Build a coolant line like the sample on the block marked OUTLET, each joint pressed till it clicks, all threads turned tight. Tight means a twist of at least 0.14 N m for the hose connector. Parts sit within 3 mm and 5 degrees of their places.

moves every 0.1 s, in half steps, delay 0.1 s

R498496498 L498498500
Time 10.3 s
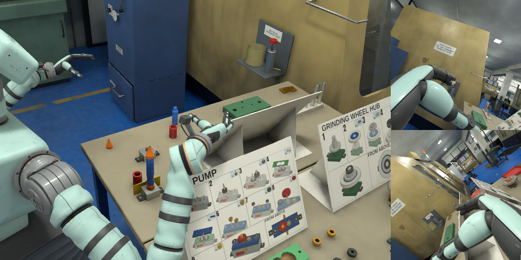C537 R518645458478507597598507521080t513490603i518589604m503590605e485696364 L405671570597513481478537410081t513510603i518411604m503411605e308718525

R496490497e498486489 L498492498e493488503
R494478497e495456473 L496476497e482466507
R494462497500500498500e490432466 L494460497e477444506
R495450495e491420468 L495450495502500498500e479432506
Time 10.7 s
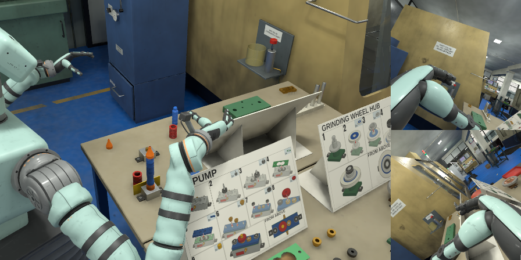C537 R517640458478507597598506521080t513490603i518589604m503590605e485687359 L405666570597513481478537410081t513510603i518411604m503411605e305711526

R497442495e495414473 L496442497e484432509
R498452498e495426481 L498452500e491440506
R500458502e495436485 L500458500e491446503
R502458502e496440487 L500460500e494448501
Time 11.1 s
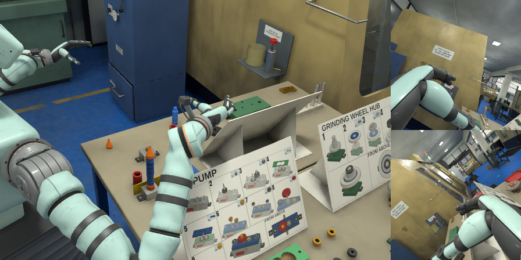C537 R517629458478507597598506521080t513490603i518589604m503590605e483670354 L405655570597512481478538410081t513510603i518411604m503411605e302697527

R500460500e496442489 L500460500e494448501
R498458498e494442487 L498460500e492446501
R498462500e494440489 L498462500498500502500e492448501
R498472500e494448489 L498472500e491450496
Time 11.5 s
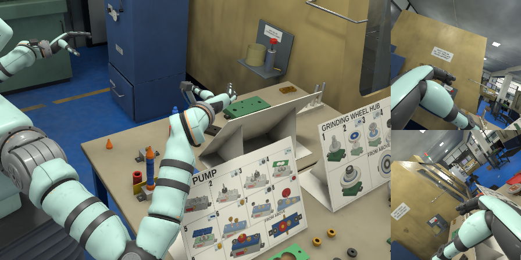C537 R518622458478507597598506521080t513490603i518589604m503590605e483660352 L405647570597512481478538410081t513510603i518411604m503411605e300688528

R500488500500500502500e494466491 Le492468497
hold
L500498500
hold
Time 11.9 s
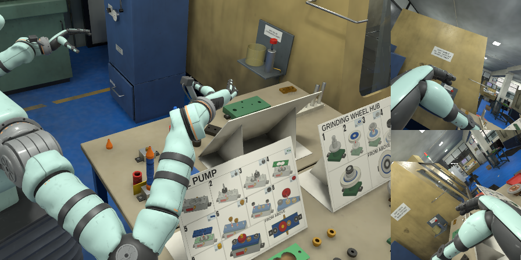C537 R518620458478507597597507521080t513490603i518589604m503590605e481653351 L405646570597513481478537410081t513510603i518411604m503411605e299681527

hold
hold
B500496494
B499487481
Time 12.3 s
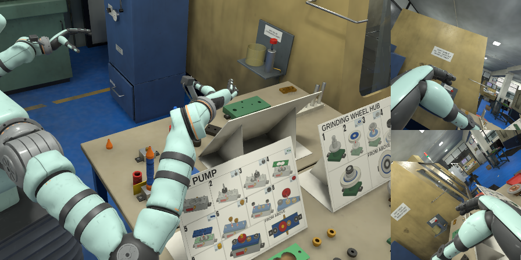C537 R518620458479507597598507521080t513490603i518589604m503590605e482653351 L406645570597513481477537410081t513510603i518411604m503411605e299681527

B498477466
B498469452
B497461442
B496456435
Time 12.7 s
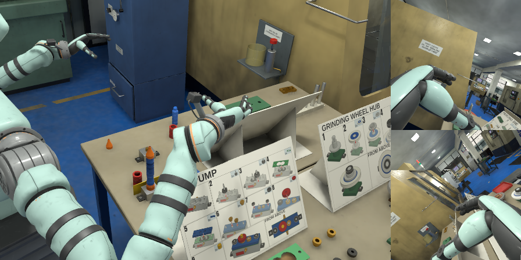C537 R527620433490507599599507509080t513490603i518589604m503590605e479653334 L429646558594513469467537413081t513510603i518411604m503411605e315682528

B495455431
L492496499 B495455431
B496458437
B497464445
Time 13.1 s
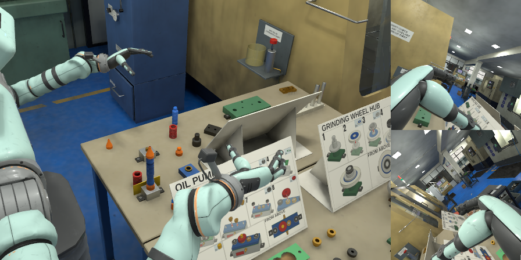C537 R537620385511506599599507489080t513490603i518589604m503590605e469653300 L467645528586513451450537422081t513510603i518411604m503411605e348681523

B497471456
B498480471
B500491487
hold
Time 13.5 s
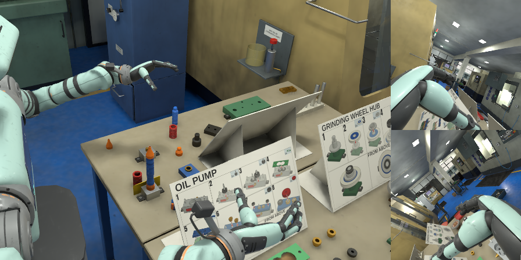C537 R538620358522506597597507477080t513490603i518589604m503590605e459652278 L485645507580513441441537428081t513510603i518411604m503411605e370681516

hold
hold
hold
hold
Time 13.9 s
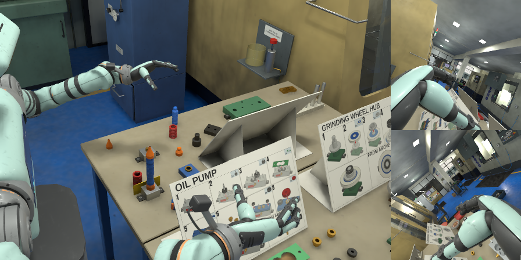C537 R538620360522507597597507477080t513490603i518589604m503590605e459653278 L484646510580513441441537428081t513510603i518411604m503411605e370681516

hold
hold
hold
hold
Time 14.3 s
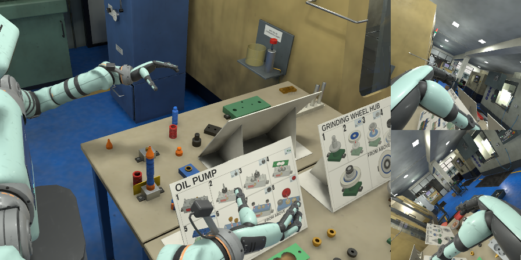C537 R538620359522507597597507477080t513490603i518589604m503590605e459653278 L485645509580513441441537428081t513510603i518411604m503411605e370681516

hold
hold
Li501500500
Li502500500m501500500
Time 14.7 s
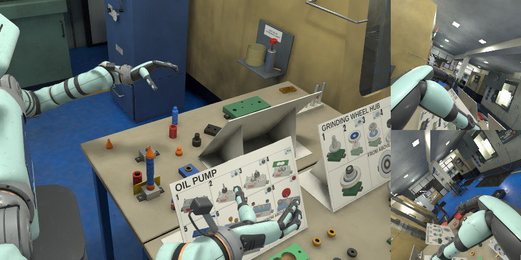C537 R538620360522507597597507477080t513490603i518589604m503590605e459653278 L484645509580513441441537428081t513510603i518411604m503411605e370681516

Lm502500500
hold
hold
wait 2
L515496519511508506500t500499500i500504501m500502500
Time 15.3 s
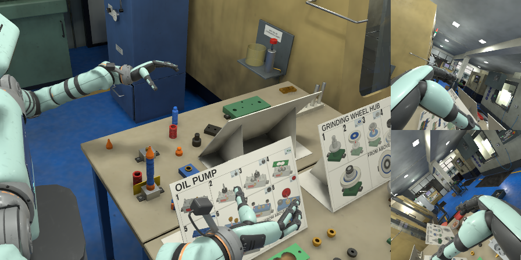C537 R538620360522507597597507477080t513490603i518589604m503590605e459653278 L484645509580513441441537428081t513510603i520411604m505411605e370681516

L529498540524516512500t500493501i500510501m500507500e496354579
L528504550528514513500t500489501i500514501m500512500e509388554
L521512544526510513500t500485501i500512500m500512500e528478513
L518518534526514513500t500487500i500511500m500512500e541522497
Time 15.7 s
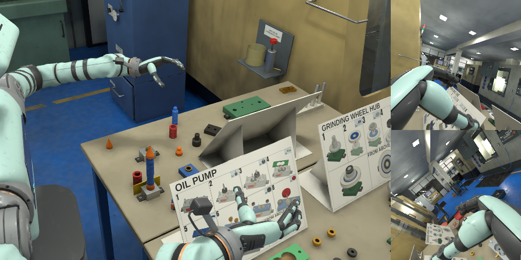C537 R538620360522507597597507477080t513490603i518589604m503590605e459653278 L490648518571531437430543442065t513500605i520424606m505421605e373663526

L517528527530518513500t500488500i500509500m500512500e545520496
L517556521540522517500t500495500i500505500m500505500
L513582517547526523500t500495500i500504500m500505500
L510600512550528525500t500494500
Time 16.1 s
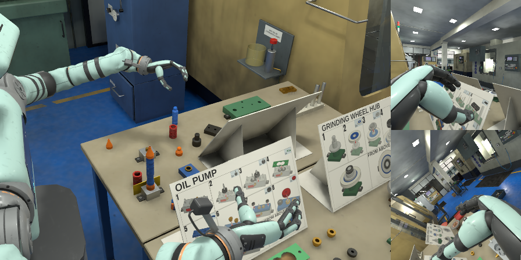C537 R538620360522507597597507477080t513490603i518589604m503590605e459653278 L494662523554558439417545469047t513490605i520432605m505430605e383667525

L509606508550528525500t500501500i500501500m500501500
L507606505550528525500t500495500i500503500m500503500
L508606503552530526500t500501500i501500500m500502500
L508606503552530526500t500499500
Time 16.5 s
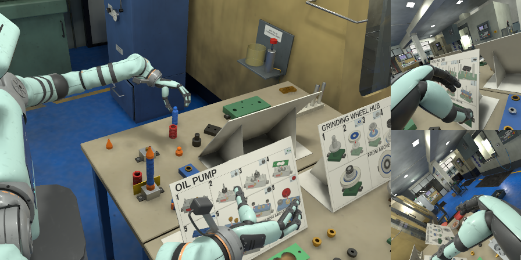C537 R538620360522507597597507477080t513490603i518589604m503590605e459653278 L496687525529586457406534505040t513487605i520435606m505433605e393668524

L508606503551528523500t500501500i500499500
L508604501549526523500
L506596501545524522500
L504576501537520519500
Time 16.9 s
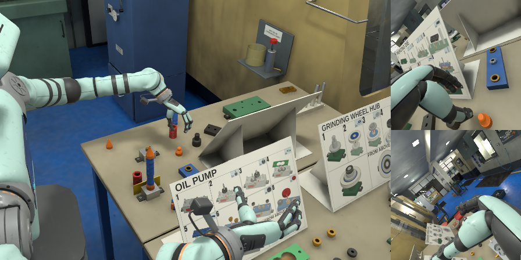C537 R538620360522507597597507477080t513490603i518589604m503590605e459653278 L497711526506599487406510533041t513488605i520434606m505434605e404670521

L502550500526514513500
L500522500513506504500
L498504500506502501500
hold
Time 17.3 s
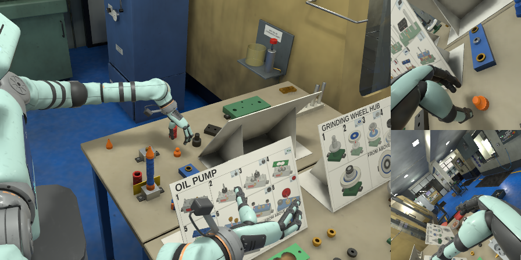C537 R538620359522507597597507477080t513490603i518589604m503590605e459653278 L497719527500600500408500540041t513488605i520434606m505434605e407671519

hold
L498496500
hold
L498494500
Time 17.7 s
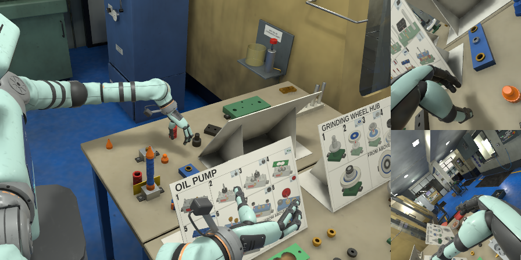C537 R538620360522507597597507477080t513490603i518589604m503590605e459653278 L497719527500600500408500540041t513488605i520434606m505434605e407671519

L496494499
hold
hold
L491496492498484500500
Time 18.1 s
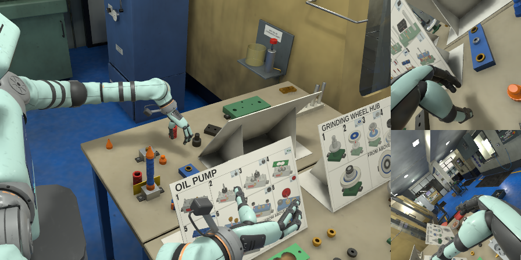C537 R538620359522507597597507477080t513490603i518589604m503590605e459653278 L497718527500600500408500540041t513488605i520434606m505434605e407671519

L482498485500466500500
L473498479500450500500
L466498472500440498500
L465498467500436498500
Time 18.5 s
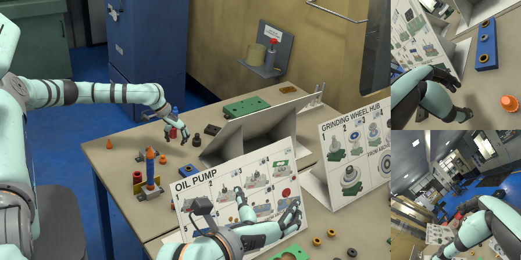C537 R538620360522507597597507477080t513490603i518589604m503590605e459653278 L492718522500600500400500506041t513488605i520434606m505434605e396671522

L467498468498434500500
L469500470498434500500e480530486
L470500472500438500500e489538480
L475498479500448500500
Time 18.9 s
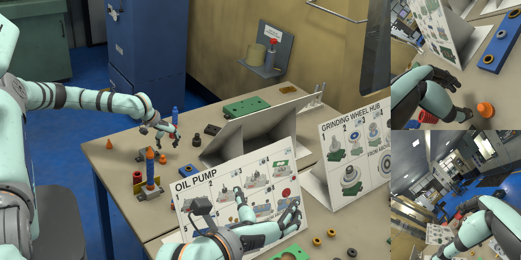C537 R538620359522507597597507477080t513490603i518589604m503590605e459653278 L486719516500600500407500463041t513488605i520434606m505434605e391674521

L482498485500462500500
L489498492500480500500
hold
L498498500
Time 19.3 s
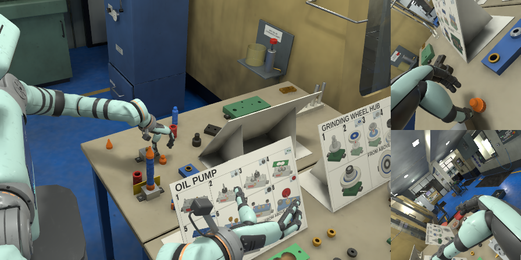C537 R538620359522507597597507477080t513490603i518589604m503590605e459653278 L483719513501600500418501443041t513488605i520434606m505434605e390680518

hold
L498500500
L498516500
L500534500
L500546500500500502500
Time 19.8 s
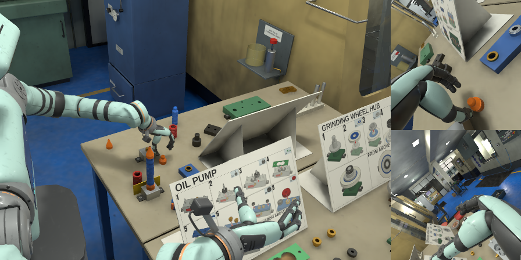C537 R538620359522507597597507477080t513490603i518589604m503590605e459653278 L483721513501600500418500443041t513488605i520434606m505434605e391680517

L498550500
L498540500
L498528500
L498514500
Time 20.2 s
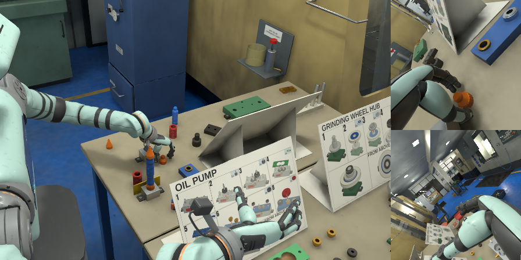C537 R538620359522507597597507477080t513490603i518589604m503590605e459653278 L483731513499600500418499443041t513488605i520434606m505434605e391684514

hold
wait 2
Lt500495500i500505500m500505500
hold
Lt500495500i500505500m500505500
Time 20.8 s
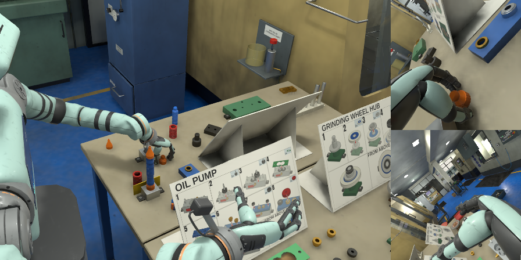C537 R538620359522507597597507477080t513490603i518589604m503590605e459653278 L483733513500600500418500443040t513487605i520435606m505435605e391685514

Lt500495500i500506500m500505500
Lt500496500i500506500m500505500
Lt500496500i500506500m500505500
Lt500495500i500506500m500505500
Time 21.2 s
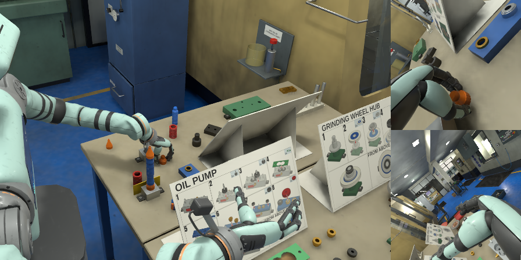C537 R538620359522507597597507477080t513490603i518589604m503590605e459653278 L483733513500600500418500443027t513481605i520442606m505441605e391685514

Lt500495500i500506500m500505500
Lt500500499i500501500m500503500
Lt500494499i500503499m500502499
Lt501487497i499505498m500504498
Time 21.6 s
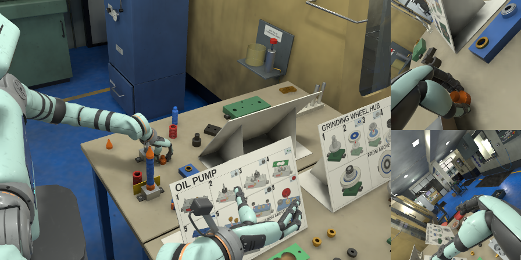C537 R538620359522507597597507477080t513490603i518589604m503590605e459653278 L483733513500600500418500443023t513480605i520446606m505445606e391685514

Lt501482495i499508497m500506497
L498484502t501484495
L496460501500498500500t501484496i499509498m500508497
L489436504500490500500
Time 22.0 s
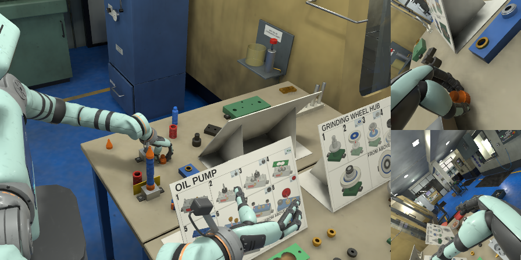C537 R538620359522507597597507477080t513490603i518589604m503590605e459653278 L483732513500600500418500443020t513478604i520446605m505445605e391684514

L478414508500480500500
L461414515500472500500e486474520
L439434526500466500500
L436466529500470500500
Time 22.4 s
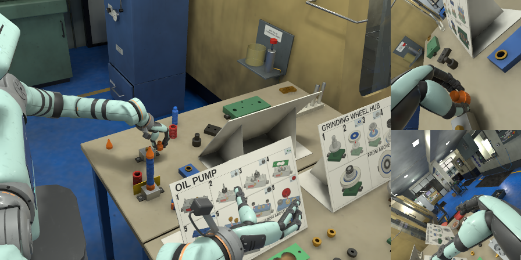C537 R538620359522507597597507477080t513490603i518589604m503590605e459653278 L477714516500600500429500430020t513478605i521447606m506445605e386679519

L451500522500480502500
L471512513500490502500
L487506506
hold
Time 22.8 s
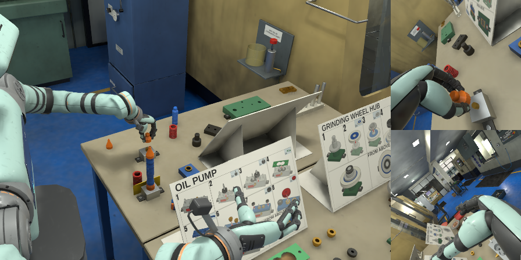C537 R538620359522507597597507477080t513490603i518589604m503590605e459653278 L468713520500600500438500421020t513478605i521447606m506445605e381679519

L498498500t502484495i498508497
hold
hold
hold
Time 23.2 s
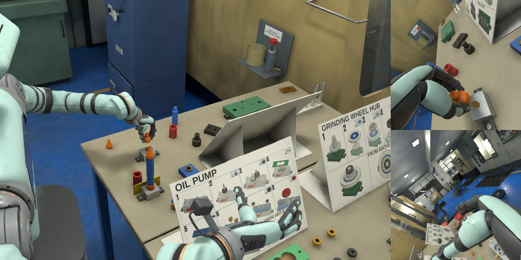C537 R538620359522507597597507477080t513490603i518589604m503590605e459653278 L468713520500600500438500421020t513478605i520447606m506445605e381679519

L498498502
L498498502
hold
hold
L498518500
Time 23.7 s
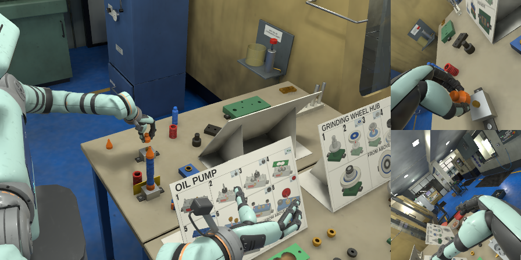C537 R538620360522507597597507477080t513490603i518589604m503590605e459653278 L468714520500600500438500421020t513478604i520447606m506445605e381679519

L498538498500500498500
L498538498
L498528498
L498520500
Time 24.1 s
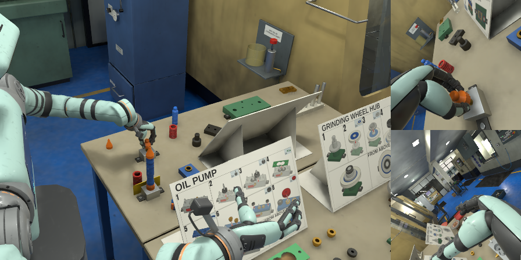C537 R538620359522507597597507477080t513490603i518589604m503590605e459653278 L468721520500600500438500421020t513478604i520447606m506445605e380682517

L498514500
L498508500
L496502499498500500500
L496500499
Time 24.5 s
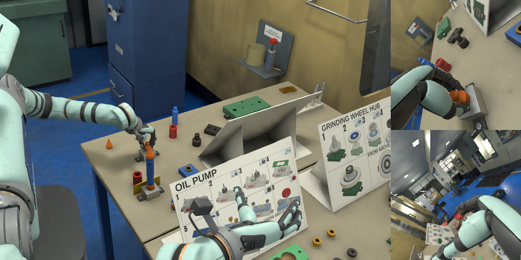C537 R538620359522507597597507477080t513490603i518589604m503590605e459653278 L468723520501600500439500421020t513478604i520446606m506445605e380682516

hold
hold
L496500499500510500500
L496500499502522500500
L496500499502540500500
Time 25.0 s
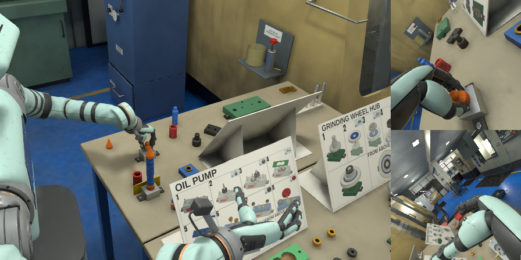C537 R538620359522507597597507477080t513490603i518589604m503590605e459653278 L468723520501600500434500425019t514478604i520446606m506445605e378681517

L496500499500558502500
L494502499500580502500
L494502499498598500500
L494502499498604500500
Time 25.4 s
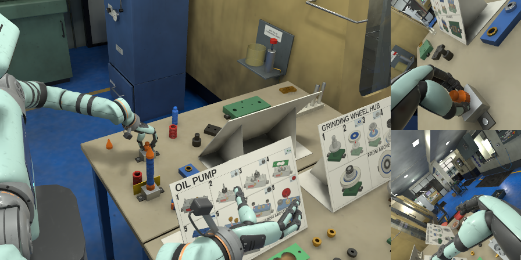C537 R538620359522507597597507477080t513490603i518589604m503590605e459653278 L468724520499600501406500466019t514477604i520446606m506445605e373668524

L494500501500602500500
L495500503500600500500
L497500504498602500500
L498500502498606500500
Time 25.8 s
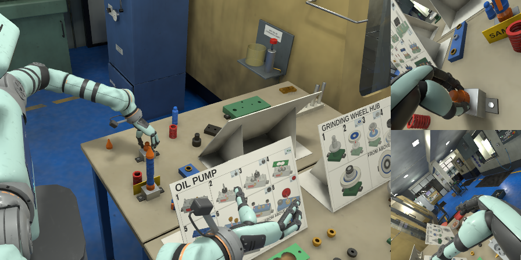C537 R538620359522507597597507477080t513490603i518589604m503590605e459653278 L468724520499600501405499532019t514477604i520446606m506445605e377660528

L496500501498608500500
L498498500498608500500
L498498500500606502500
L498498500500606502500
